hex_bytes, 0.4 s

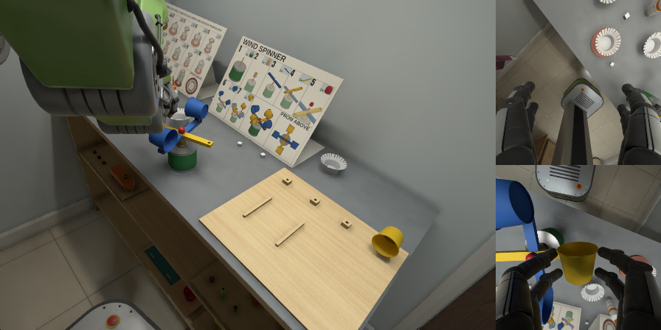R -206 421 703, 0 100 0, -92 0 40, 59, tips 18 -38 146, 18 37 146, -18 34 146, -18 -34 146. L -427 334 771, 0 100 0, 100 0 8, 126, tips 18 74 147, 18 -74 147, -18 -74 147, -18 74 147. Base. Camera 568, 8 63 77, 99 -12 0

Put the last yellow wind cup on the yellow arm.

8008008008008008006958007DA8008008258008008368008007C4802800800800800800800000800800800800800800800800800800800800800800800
